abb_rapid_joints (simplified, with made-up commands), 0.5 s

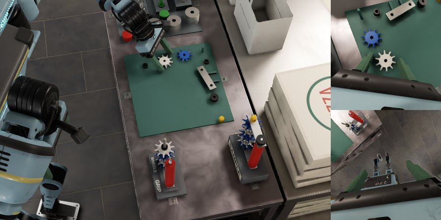R joints 140 33 -71 104 128 -115 84, 336 -145 403, 0 0 -100, 0 -100 0, 110. L joints 117 87 -119 119 -118 43 33, 454 431 16, 53 -9 -84, -17 -99 0, 68. Torso joints 467. Base. Camera 658 -548 1334, -10 51 -86, 98 21 0
T_ROB_R: MoveAbsJ [140.4,33.4,-70.9,104.1,128.3,-115.1,84.4], v10, fine, tool0;
T_ROB_R: g_MoveTo 110.0;
T_ROB_L: MoveAbsJ [117.0,87.4,-118.9,118.8,-117.7,43.0,32.9], v10, fine, tool0;
T_ROB_L: g_MoveTo 68.4;
Set_torso [467.0];
Set_base [0.0,0.0,0.0];

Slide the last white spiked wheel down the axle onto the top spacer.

T_ROB_L: MoveAbsJ [117.5,87.8,-118.1,119.2,-116.6,44.0,31.9], v10, fine, tool0;
T_ROB_L: g_MoveTo 47.1;
